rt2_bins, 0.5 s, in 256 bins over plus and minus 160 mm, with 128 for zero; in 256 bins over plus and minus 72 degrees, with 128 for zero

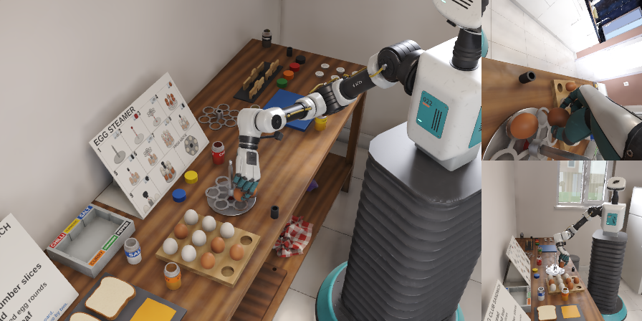R 462 -322 87, 39 -11 -92, 28 96 0, 23, tips 16 21 124, 15 72 125, 7 45 62, -10 42 56, -22 42 51. Base. Camera 1077 674 1268, -39 -63 -67, -85 53 -1

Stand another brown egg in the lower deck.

0 127 129 113 123 127 127 236 128 128 128 128 128 128 128 128 128 128 128 128 128 128 128 128 128 128
